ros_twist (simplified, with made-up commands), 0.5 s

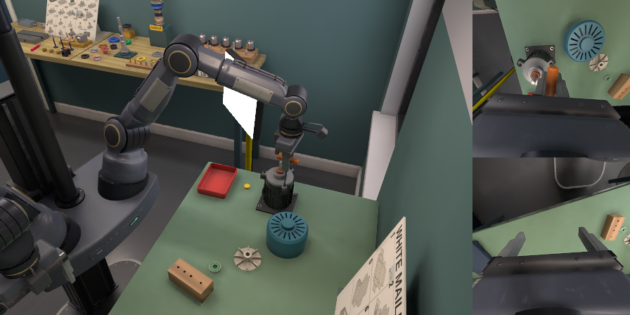R 318 -289 1082, 0 0 -100, 0 100 0, 110. L 531 386 1038, 0 0 -100, 7 -100 0, 15. Camera 841 -414 1751, -41 66 -63, 85 52 0

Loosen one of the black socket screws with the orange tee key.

right_twist: {linear: {x: 0.000, y: 0.000, z: 0.000}, angular: {x: 0.00, y: 0.00, z: 0.00}}
right_gripper: {position: 0.110}
left_twist: {linear: {x: 0.002, y: 0.001, z: 0.020}, angular: {x: -0.01, y: 0.00, z: -0.24}}
left_gripper: {position: 0.000}
